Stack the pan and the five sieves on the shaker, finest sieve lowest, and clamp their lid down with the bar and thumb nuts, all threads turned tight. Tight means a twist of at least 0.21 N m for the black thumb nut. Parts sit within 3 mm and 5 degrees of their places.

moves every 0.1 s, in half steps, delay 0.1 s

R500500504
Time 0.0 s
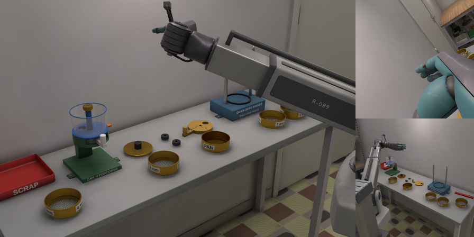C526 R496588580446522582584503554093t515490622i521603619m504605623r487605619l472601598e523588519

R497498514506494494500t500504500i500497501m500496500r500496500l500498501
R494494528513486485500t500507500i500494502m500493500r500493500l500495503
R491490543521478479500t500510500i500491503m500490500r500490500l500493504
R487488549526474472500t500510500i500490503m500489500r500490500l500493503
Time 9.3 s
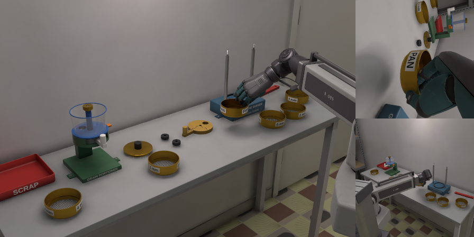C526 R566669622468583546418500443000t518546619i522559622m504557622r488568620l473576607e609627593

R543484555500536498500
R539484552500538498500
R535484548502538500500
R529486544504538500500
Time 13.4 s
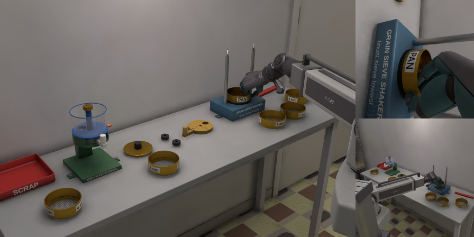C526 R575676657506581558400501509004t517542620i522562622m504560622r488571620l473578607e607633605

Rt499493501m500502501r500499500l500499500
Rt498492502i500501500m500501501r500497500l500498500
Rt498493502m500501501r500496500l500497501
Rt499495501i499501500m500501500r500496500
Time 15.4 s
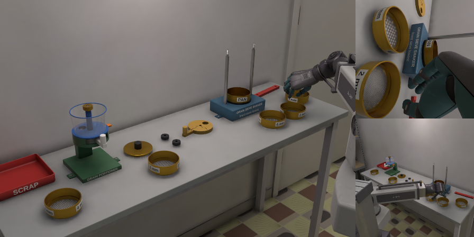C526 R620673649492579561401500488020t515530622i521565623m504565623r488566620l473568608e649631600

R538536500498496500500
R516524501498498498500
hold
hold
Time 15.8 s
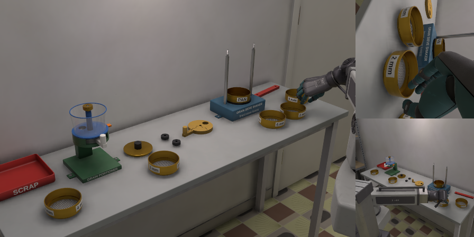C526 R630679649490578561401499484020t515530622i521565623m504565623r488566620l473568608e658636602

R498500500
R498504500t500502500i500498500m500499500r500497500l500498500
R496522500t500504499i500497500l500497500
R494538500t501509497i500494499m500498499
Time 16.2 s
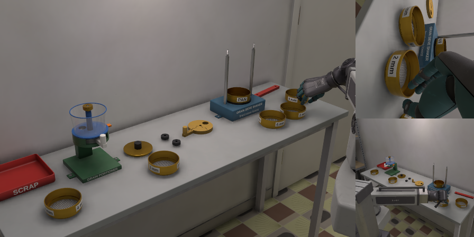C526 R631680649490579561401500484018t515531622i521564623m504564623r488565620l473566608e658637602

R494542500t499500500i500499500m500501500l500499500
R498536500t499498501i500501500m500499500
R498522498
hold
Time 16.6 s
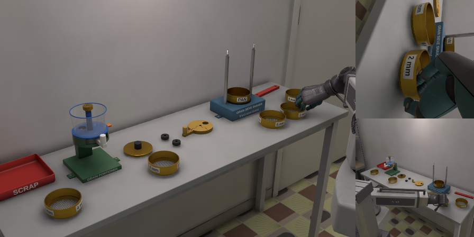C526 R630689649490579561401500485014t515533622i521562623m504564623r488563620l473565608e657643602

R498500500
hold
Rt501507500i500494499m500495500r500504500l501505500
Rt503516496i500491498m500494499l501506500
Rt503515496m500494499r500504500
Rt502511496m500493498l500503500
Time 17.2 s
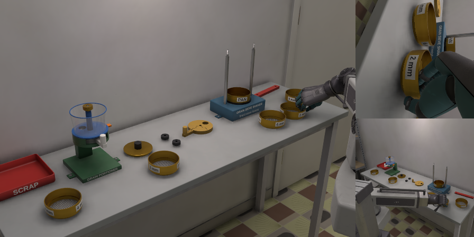C526 R630689649490579561401500485004t516539622i521558622m504559622r488566620l473569608e657644602

Rt502515493m500493498
Rt503521490m501492497
Rt503521489m501491496l500501500
Rt502522488m501491495
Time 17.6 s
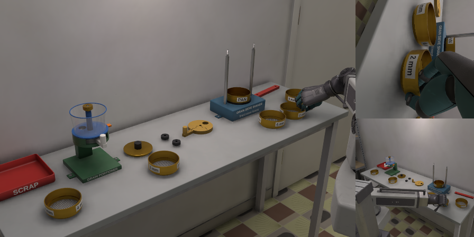C526 R630689649490579561401500485000t517543621i521556621m504556622r488568620l473571608e657644602

Rl500501500
Rt502522487l500501500
hold
hold
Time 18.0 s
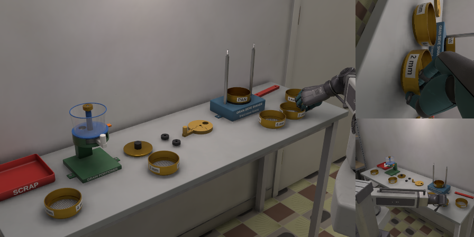C526 R630689649490579561401500485000t517544620i521557622m505556622r488568620l473572608e657644602

R498486500
R498470500
R498464500
R498468500
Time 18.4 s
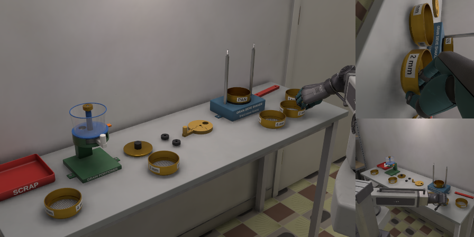C526 R630686649490579561401500484000t517545620i521558622m505557622r488568620l473573608e657641602

R500480500
hold
R498500500
hold
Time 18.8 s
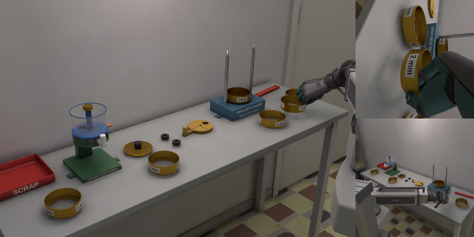C526 R630681649490579561401500485000t517545620i521558622m505557622r488568620l473573608e657638602

R496496500
R484476499500502500500
R466456496
R441448494498502498500
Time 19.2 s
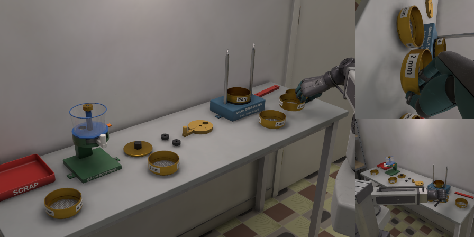C526 R628678649491579561401500485000t517545620i521558622m505557622r488568620l473573608e656636601

R419450489
R411454485498502500500
R409458484498502500500
R407462484498502500500
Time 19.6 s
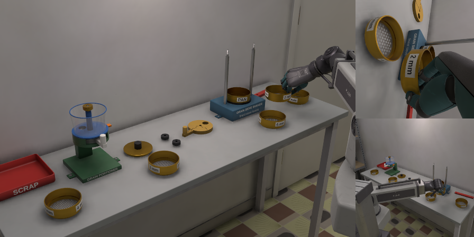C526 R611668646493580559401501487000t517545620i521558622m505557622r488568620l473573608e643627599

R405466486498506500500
R404474498500512500500
R403484516504520500500
R410500540506524500500
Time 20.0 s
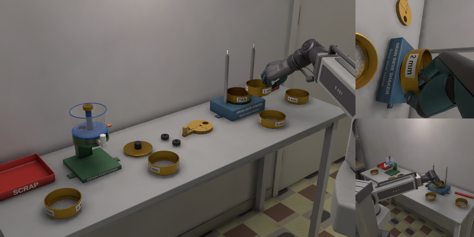C526 R591661645499581559400503494000t517545620i521558622m505557622r488568620l473573608e625621596

R423514555506522500500
R445518553504516502500
R464518540502508502500
R483512521
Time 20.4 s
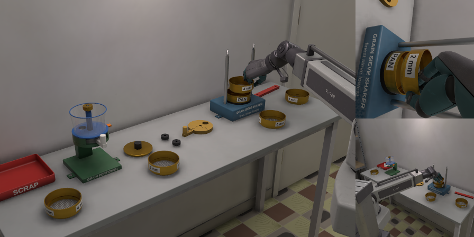C526 R576664656508579560400503509000t517545620i521558622m505557622r488568620l473573608e608622601

hold
hold
hold
hold
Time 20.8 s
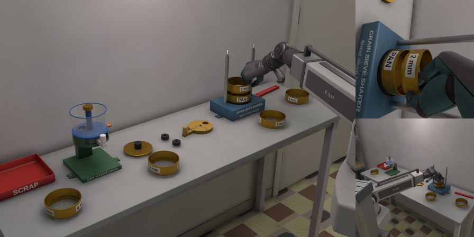C526 R575665657508579561400503509000t517545620i521558622m505557622r488568620l473573608e606624604

R500500502
hold
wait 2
R498512500498500500500
R498524500496500502500
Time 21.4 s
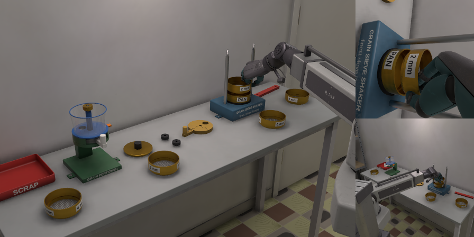C526 R575665657508579561400503509000t517545620i521558622m505557622r488568620l473573608e606624604

R498524500
R498516500
R498508500
hold
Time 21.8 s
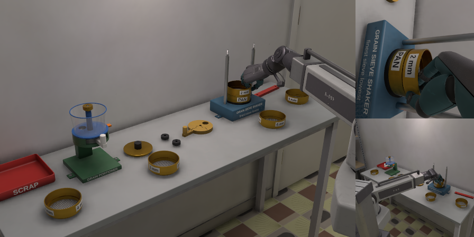C526 R575669657507580559400502509000t517545620i521558622m505557622r488568620l473573608e607627604

hold
Rt499503499i500498500m500496499l500501500
Rt501500500i501500500m500501500l501500500
Rt500500499i500501500r500501500l500501500
Rt500500499
Ri500502500m500501499r500502500l500502500
Rt500500499m500502500r500502500
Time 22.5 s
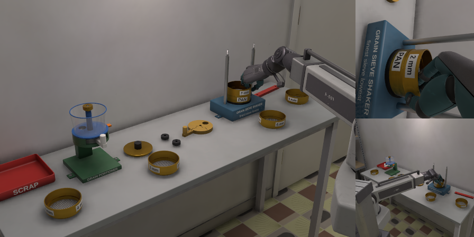C526 R575670657507580559400502509001t517542620i521559622m505558622r488569620l473574608e607627604

Rt500495500i500506501m500505500r500505500l500505499
Rt499489501i500507501m500506501
Rt498489502r500502500l499502500
Ri500502500m499502501r500499500l499499500
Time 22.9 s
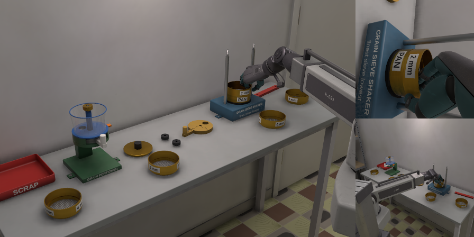C526 R575670657507580559400502509011t517537620i521564623m505563622r488573620l473578607e607628604

Rt499497501i500499500r500498500l500498500
Rr500497499l500497500
Rr500497499
Rr500497500l500497501
Rr500497500l500497501
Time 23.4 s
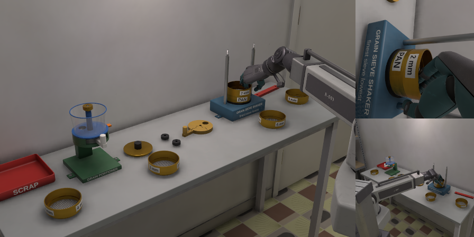C526 R575670657507580559400502509020t515530622i521565623m504565623r488570619l473575607e607627604

R498484500r500497500
R498454500r500497500l500497500
R493440480496506500500l500499500
R481450445488514501500l500498500
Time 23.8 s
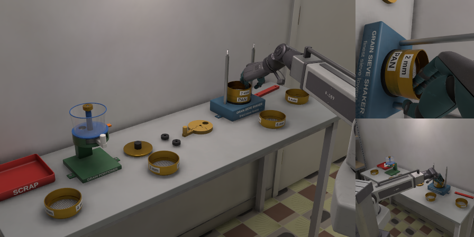C526 R575665657507580559400502509020t515530622i521565623m504565623r488567619l473572608e607624604

R465466420484522503500l500497500
R452480411482524505500l500496500
R439490414482524505500
R427496422484524505500
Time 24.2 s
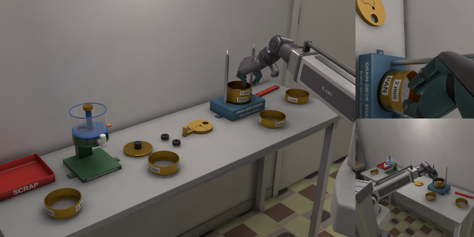C526 R569657641513586549403501523020t515530622i521565623m504565623r488566619l472569608e599615591

R419500429490522505500
R414502435492520504500
R412506437496518502500
R414510435498514502500
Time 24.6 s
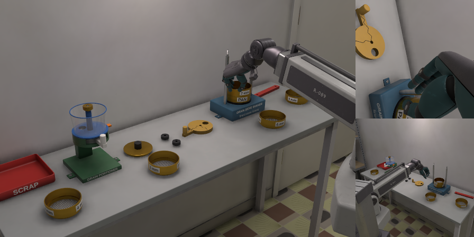C526 R552657625518590539408501539020t515530622i521565623m504565623r488566619l472567608e584614578

R418512431502512502500
R421514427506510500500
R425518420506508498500
R431520418508506496500
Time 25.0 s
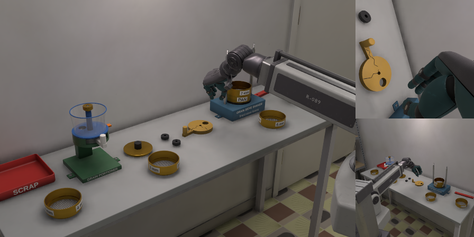C526 R534659610522590539413501548020t515530622i521565623m504565623r488566619l472567608e567616563

R437520414508504496500
R440522411508502496500
R446522409508502496500
R450520407508500496500
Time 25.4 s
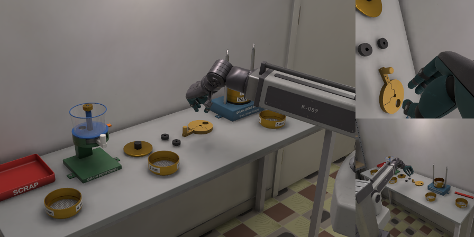C526 R520664591527586543415501552020t515530622i521565623m504565623r488566619l472567608e553621546

R454522405508498496500
R456522403506496498500
R460522402506494498500
R464522402506492496500
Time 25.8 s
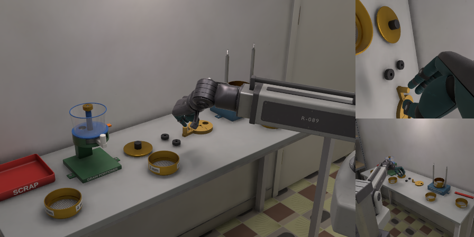C526 R510668570529582549414500551020t515530622i521565623m504565623r488566619l472567608e544626527

R466526404504492496500
R468532404504492498500
R473534420504494498500
R483538445502496498500
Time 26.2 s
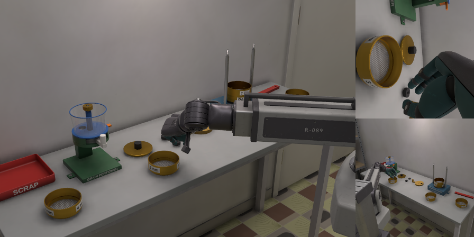C526 R502674548528579555411500546020t515530622i521565623m504565623r488566619l472567608e538632508

R490530473
R497514490498498500500
hold
R500500504
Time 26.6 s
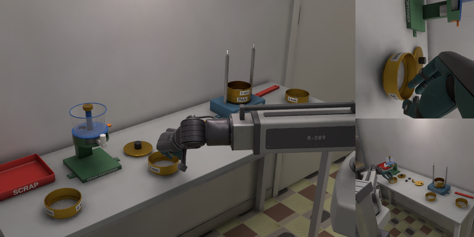C526 R499680540528577557410500544020t515530622i521565623m504565623r488566619l472567608e536637501

hold
hold
hold
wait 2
R504522508i500498500r500497500l500497500
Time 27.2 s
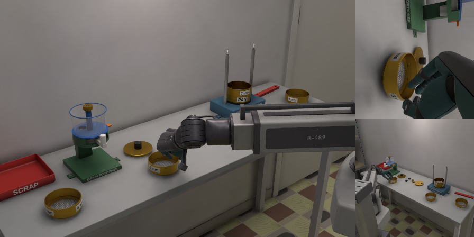C526 R499680540528578556410500544020t515530622i521565623m504565623r488566619l472567608e536637501

R509542509t500506498i500495499m500498499
R506548506t500501500i500498500m500498500r500499500l500499500
R502540502t500502500i500498500m500499500r500499500l500499500
R500524502t501508497i499496499m500498499
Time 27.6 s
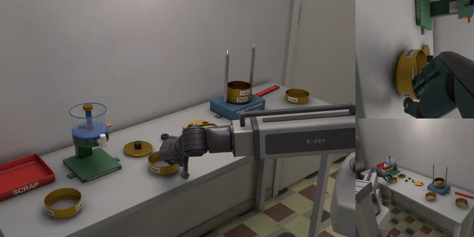C526 R501688541528578556410500544015t515533621i521562623m504563623r488563619l472565608e537642502

Rt500500501i500501500m500499500
Rt499498501
Rm500501501l500501500
Rt500505500i500493498m500495500r500505500l500508500
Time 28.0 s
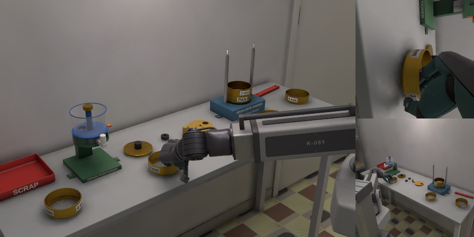C526 R501690541528578556410500544014t515533622i521562623m504562623r488563619l472564608e537645502

Rt503516496i500490497m500493498l500509500
Ri500490497m500493498l501507500
Rt502512496i499490497m501492497r500502500l500505499
Rt503517493i499491497
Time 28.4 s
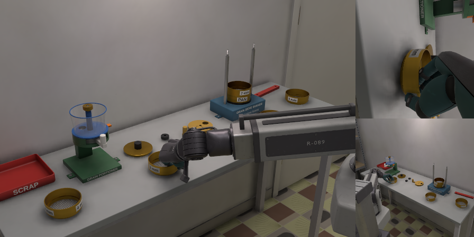C526 R501690541528578556410500544000t517541621i521555621m504557622r488567619l473573608e537645502

Rt503520491m501492497
Rm500492496
Rm500491495
Rt502518491i500491496
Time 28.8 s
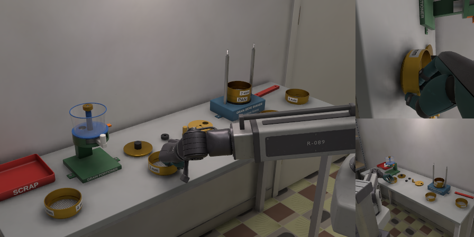C526 R501690541528578556410500544000t517542621i521555621m504556622r488568619l472576608e537645502

hold
hold
R498486502
R498470502
R500464502
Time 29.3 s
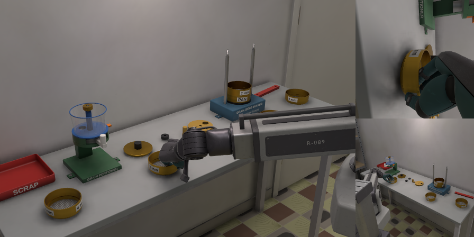C526 R501688541528578556410500544000t517542621i522555620m504556622r488568619l472576608e537644502

R500468502
R500482502
hold
hold
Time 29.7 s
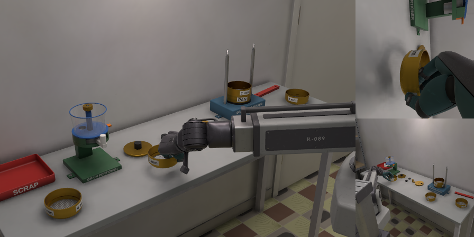C526 R501682541528578556410500544000t517542621i522555620m504556622r488568619l472576608e537639502

hold
R511480521500508500500
R525462543500514502500
R540460564500522502500
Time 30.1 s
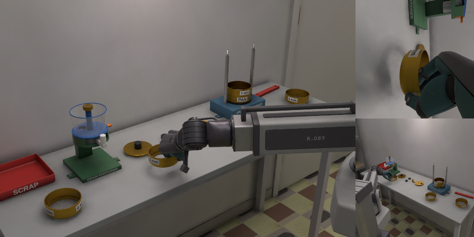C526 R502681543529578556411500546000t517542621i522555620m504556622r488568619l472576608e538637503

R549466579500528500500
R555470587502530500500
R557472587502530500500
R559476587502528500500
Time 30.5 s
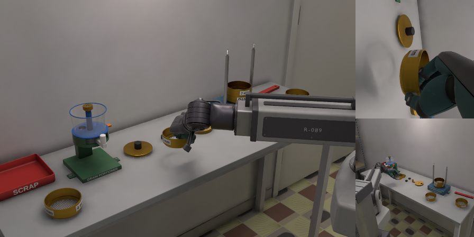C526 R512673558539578549422500562000t517542621i522555620m504556622r488568619l472576608e541631514

R559478587502528500500
R561478584502528500500
R563476582502526500500
R565476582500526502500
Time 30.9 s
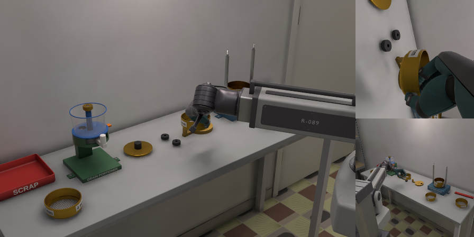C526 R526668576548578540436499577000t517542621i522555620m504556622r488568619l472576608e545627528

R567476582500526502500
R569478582502524502500
R569478580502522502500
R569476580500520502500
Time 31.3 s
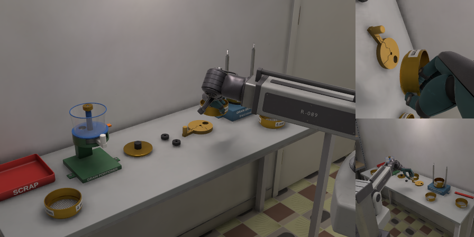C526 R541663592553579530452499588000t517542621i522555620m504556622r488568619l472576608e552623543

R569476580500520504500
R567478580500518506500
R567478580500514506500
R567478582500506506500
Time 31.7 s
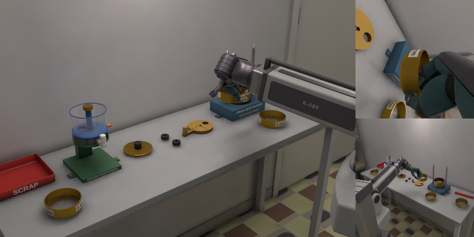C526 R556658609554582521466498594000t517542621i522555620m504556622r488568619l472576608e561618558

R563480582500498506500
R555486579502486504500
R547490575504474500500
R532494562504466498500
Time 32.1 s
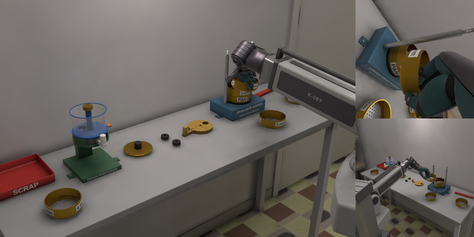C526 R570654626550584521465497594000t517542621i522555620m504556622r488568619l472576608e574615572

R519498549504464496500
R511502541504464496500
R506504538506464496500
R504506534506462496500
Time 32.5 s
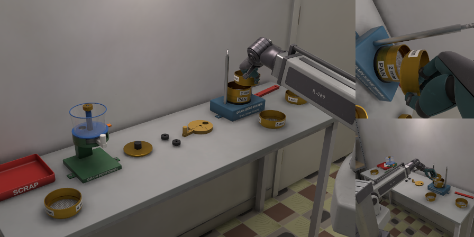C526 R575653638544582535442497581000t517542621i522555620m504556622r488568619l472576608e585615579

R502508532506462496500
R498512534506464496500
R494514536506468498500
R490516535506474498500
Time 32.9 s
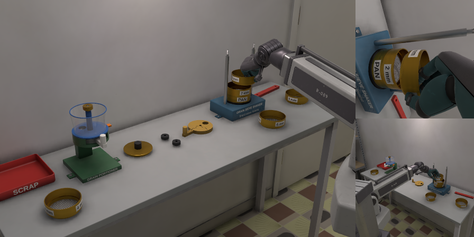C526 R575655646535579550422496562000t517542621i522555620m504556622r488568619l472576608e593617584

R488518529504482498500
R491512517502490500500
R496504506
hold
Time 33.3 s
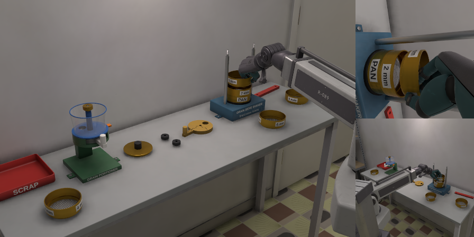C526 R573658652529577557413496550000t517542621i522555620m504556622r488568619l472576608e595621590

hold
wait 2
R498500498
R496500498
hold
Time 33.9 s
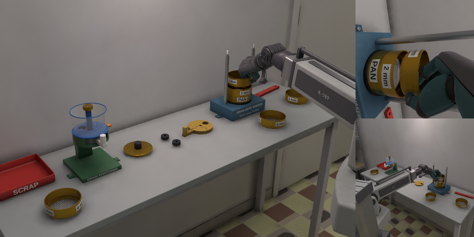C526 R573658652528577557413495550000t517542621i522555620m504556622r488568619l472576608e595621590

hold
hold
R500512500500500502500
R500524502498500504500
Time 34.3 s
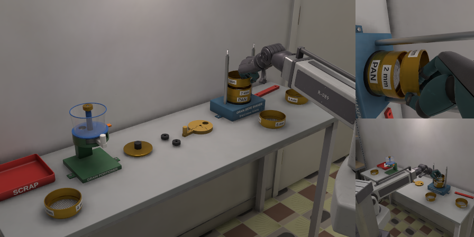C526 R573659652528577557413495550000t517542621i522555620m504556622r488568619l472576608e595621590

R498524502
R498516500
hold
R500502500
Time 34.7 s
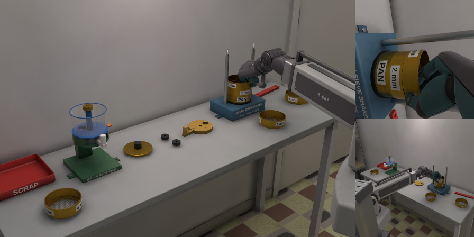C526 R573663652527578556413494550000t517542621i522555620m504556622r488568619l472576608e595624590

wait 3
Rt501514493i499493497m500495498
Rt500505498i500498499m500498499
Rt500499500i500501500m500501500
Rr500501500l500501500
Rt500499500i500501500r500502500l500502500
